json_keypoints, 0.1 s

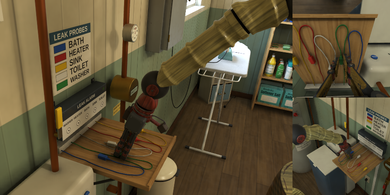R 678 -19 28, 33 -3 -94, 8 100 0, 14. Camera 456 694 589, 19 -88 -43, -97 -25 7
{"arm": {"points": [638.6, -15.8, 141.0, 676.6, -35.8, 27.7, 679.5, -2.1, 27.8]}}

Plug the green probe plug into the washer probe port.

{"arm": {"points": [639.2, -15.9, 152.9, 678.0, -29.2, 39.7, 679.6, -9.3, 39.7]}}
